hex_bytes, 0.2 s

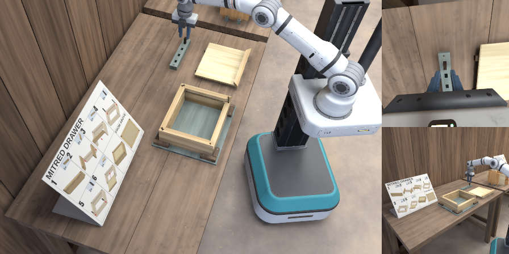R 6 1222 1416, 0 100 -1, 95 0 -32, 25. Base. Camera 1303, 2 81 59, 100 -3 0

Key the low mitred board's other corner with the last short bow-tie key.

7FB7F7865800800800C5C800800800
